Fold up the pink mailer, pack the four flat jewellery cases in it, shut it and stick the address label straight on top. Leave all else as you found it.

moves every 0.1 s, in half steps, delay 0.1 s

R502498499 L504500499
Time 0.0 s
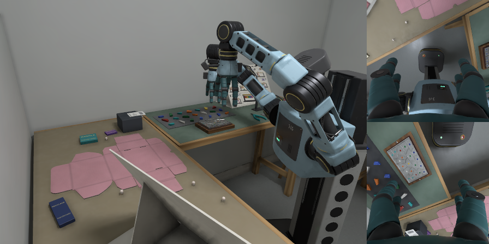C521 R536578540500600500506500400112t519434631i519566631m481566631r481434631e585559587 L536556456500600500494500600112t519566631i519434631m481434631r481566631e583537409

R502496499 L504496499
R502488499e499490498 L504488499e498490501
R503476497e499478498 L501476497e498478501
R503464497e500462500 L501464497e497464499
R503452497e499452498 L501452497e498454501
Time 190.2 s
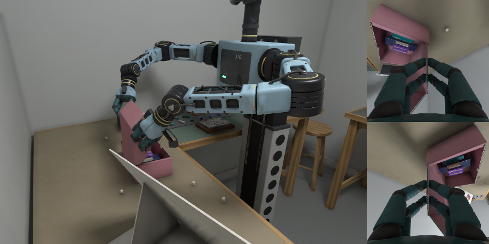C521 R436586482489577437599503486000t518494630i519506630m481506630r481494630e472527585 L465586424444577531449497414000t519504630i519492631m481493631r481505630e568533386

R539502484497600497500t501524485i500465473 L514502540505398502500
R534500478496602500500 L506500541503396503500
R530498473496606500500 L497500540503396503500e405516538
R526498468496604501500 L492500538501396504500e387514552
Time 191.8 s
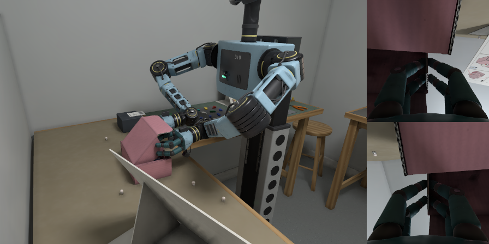C521 R457599482407511465535492407000t519494630i519506630m481506630r481494630e470550554 L477599440414511449552508415000t519504630i519492631m481493631r481505630e544554404

L505502502499500503500
L503500503
hold
hold
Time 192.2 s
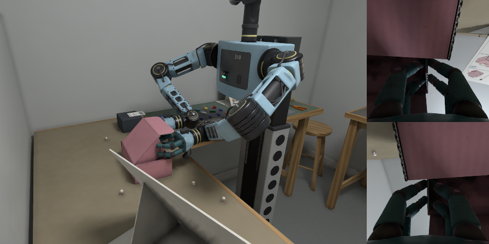C521 R457599482407509464535491407000t519494630i519506630m481506630r481494630e471553553 L477600440414509449551508415000t519504630i519492631m481493631r481505630e544556405

hold
R503500501500498500500t500514493i500478487m500478487r500521488
Rt500501499i500498499m500498499r500502499e502506510
R501500502503496501500t500498500i500502500m500502500r500498500e504510516
Rt500497500i500504500m500504500r500497500e505514522
R501500502503496501500t500491500i500509500m500509500r500491500
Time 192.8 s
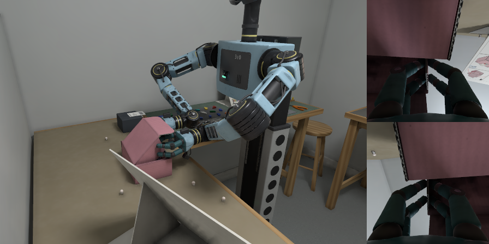C521 R457600482407509464536492407000t519492630i519508631m481508630r481492631e471553555 L477600440414509449551508415000t519504630i519492631m481493630r481505630e544556405

R504498505503496501500t500477500i500521500m500522500r500477500e505512517
R520492513507494501500t500475499m500519500r500480500e505510528
R536486526511490500500t500485499m500513500r500487500e505510545
R538478545519482499500t500498500e505496582
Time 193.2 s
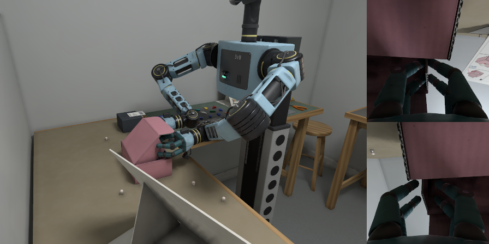C521 R458599483408510462538494408037t519471631i519524631m481525631r481474631e472555558 L477600440414509449551508415000t519504630i519492631m481493630r481505630e544557405

R521470563527472498500t500503501i500502500r500499500e506466621
R481462581540460497500t500503501e519422676
R447454588545450495500e554392718
R438446575548440491500e587386711
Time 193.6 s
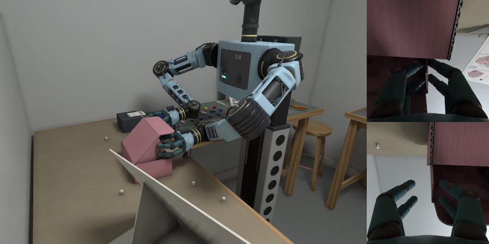C521 R462595491415518451551507414044t519469631i519530631m481530631r481470631e473551576 L477600440414509449551508415000t519504630i519492631m481493630r481505630e544556405

R451440550547436488500e602400672
R473438519544434486500
R488438496541436484500
R497438482536438483500
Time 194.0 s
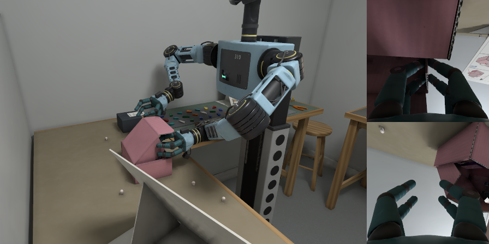C521 R453588501436539434577524441044t519470631i519530631m481530631r481470631e486534606 L477599441414509449551508415000t519504630i519492631m481493630r481505630e544556405

R500440474534442482500
R502444469535444479500
R506454461542446476500e452430446 Lm500537469r500467475
R513464452549448472500e435440419
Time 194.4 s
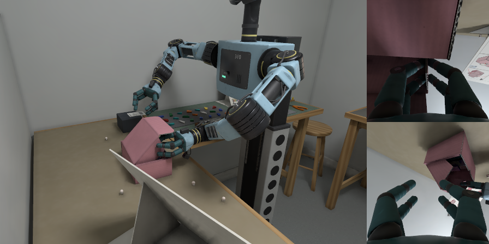C521 R453579498465560428594524475044t519470631i519530631m481530631r481470631e489524609 L477600441414509449551508415000t519504630i519492631m481493630r481505630e544556405

R527478438555450465500e422446387
R535490427558452462500
R538498424562456460500
R538502424562458460500
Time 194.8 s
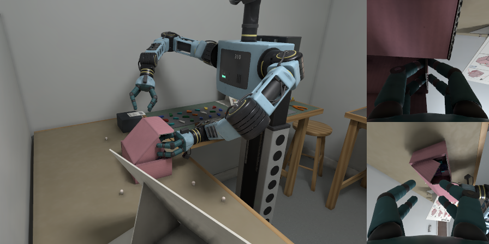C521 R456576490497583444599510508044t519470631i519530631m481530631r481470631e477514592 L477600441414509449551508415000t519504630i519492631m481493630r481505630e544556405

R538502424562460462500
R538504424562460462500
R538506424562460462500e501520284
R538510424558462468500e527532284
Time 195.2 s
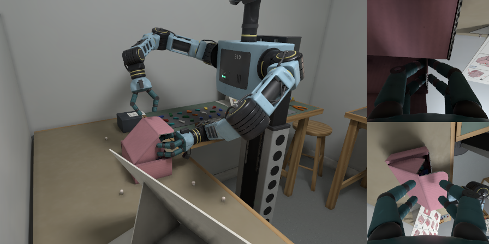C521 R462577478527594480593480530044t519470631i519530631m481530631r481470631e469511561 L477600441414509449551508415000t519504630i519492631m481493630r481505630e544556405

R537516427546468486500
R532520435528476506500
R524522453509486527500
R513524469493494537500
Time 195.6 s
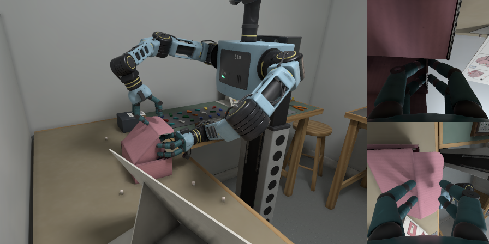C521 R469579466539591514582458539044t519470631i519530631m481530631r481470631e474516530 L478600441414509449551508415000t519504630i519492631m481493630r481505630e544557405

R509522479483500544500
R506518483482500540500
R506512489485500528500e502470514
Re502484506
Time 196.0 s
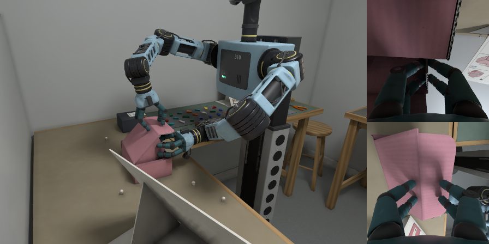C521 R470584461518598510588479542044t519470631i519530631m481530631r481470631e475512529 L477600441414509449551508415000t519504630i519492631m481493630r481505630e544557405

hold
hold
hold
L502500499t500484491i500527484m500527482r500477486
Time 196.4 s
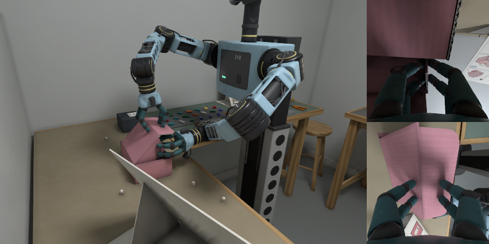C521 R470584460512599506589486543044t519470631i519530631m481530631r481470631e475510530 L477600441414509449551508415000t519504630i519492631m481493630r481505630e544557405

L501500497500502500500t500496498i500507497m500507497r500494497e510504494
L503500497t500501500i500498500m500499500r500502500e516510491
L503500497497502499500t500503500i500496500m500497500r500504500e518510491
L503500497t500507500i500493500m500494500r500506500e519512493
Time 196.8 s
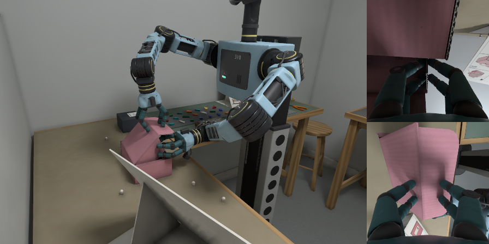C521 R471584460512599506589486543044t519470631i519530631m481530631r481470631e475510530 L478600440414509450551508414000t519507631i519490631m481490631r481507630e545557405

L506498498497502499500t500514499i500488500m500487499r500513500e519510493
L523492508496506495500t500515499i500492500m500490500r500510501e527512487
L544484512494510491500t500509500m500495500r500507501e540508475
L560476499489520483500t500501500e562488451
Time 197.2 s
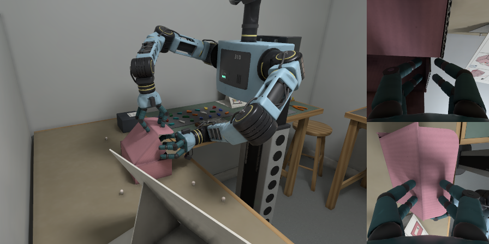C521 R470584460512599506589486543044t519470631i519530631m481530631r481470631e475510530 L479599440413510451549505413025t519521630i519481631m481480631r481518631e549559403

L562470473483530474500
L549464429481540464500t500498500r500501500
L534462398488546455500e678374402
L514472402509538447500
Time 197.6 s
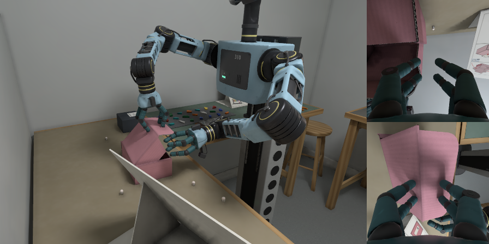C521 R470584460512599506589486543044t519470631i519530631m481530631r481470631e475510530 L488595435408521466533490406025t519521630i519479631m481480631r481520631e561553392

L501484433531528442500
L487496468550516441500
L477502492558508440500
L475508502560502441500
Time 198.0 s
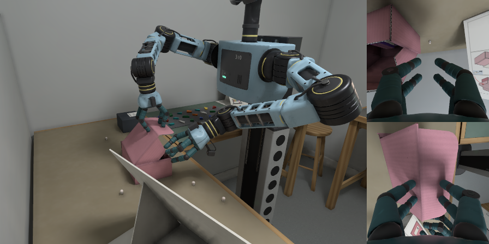C521 R471584460512599506589486543044t519470631i519530631m481530631r481470631e475510530 L489594423417554487515499401025t519520631i519480631m481480631r481520631e585535383

Re501500497 L474508506562500440500e460440501
L474512504561500439500e444442505
L473510502560500439500
L470512501560498439500
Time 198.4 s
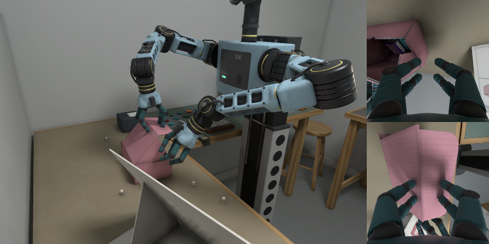C521 R470584460512599506589486543044t519470631i519530631m481530631r481470631e475510530 L485597424441580511520528406024t519520631i519480631m481480631r481520631e581526383

L469514504558498440500
L464524512553500444500
L462534524544500454500
L466542529527500470500
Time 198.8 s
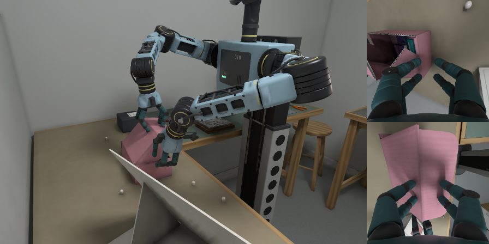C521 R471584460512599506589486543044t519470631i519530631m481530631r481470631e475510530 L480601425469587537534547418025t519520631i519480631m481480631r481520631e569524385

L474544528511500485500
L486542519
R501500504499500503500 L496536510
R501506502492500516500 L501524504
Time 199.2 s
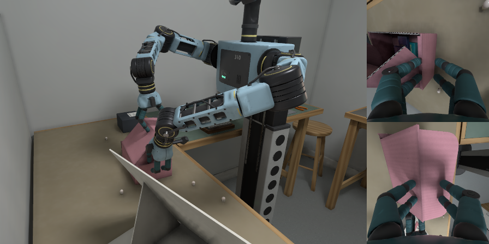C521 R470584460512599506589486543044t519470631i519530631m481530631r481470631e475509530 L476607429478586545538550423025t519520631i519480631m481480631r481520631e558530389

R500512500485500532500
R498518501477500544500
R498524501475498549500 Li500502500
R501532502475498549500e518456501 L501508504i500503500m500503500
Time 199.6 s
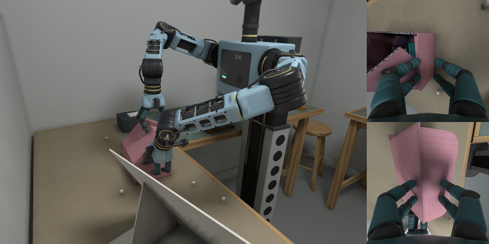C521 R470586460494600498590506543045t519470631i519531631m481530631r481470631e476506532 L476609428477586545538551423026t519520631i519478631m481478631r481520631e557531389

R501542502478498546500e523462487
R501550502481500538500m500499501 Li500504500
R499554503485500532500e512500476 Lm500503500
R501550504486500529500e503516480 Li500504500m500504500
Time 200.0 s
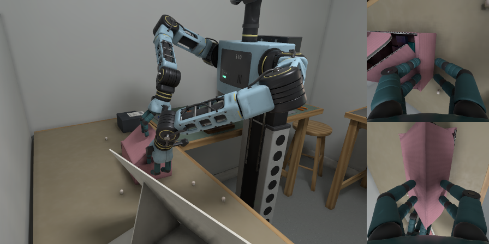C521 R470593459469594485584534541045t519470631i519531631m481531631r481470631e479499532 L476609429476586545538551423026t519520631i519478631m481479631r481520631e557531390

R507544506484500530500i500498500e496526484 Li500505500
R512536508483500533500i500498501e494530485
R517528510483500533500e497528482 Li500505500m500504500e491494506
R514518507488500524500e500520483 Li500505500
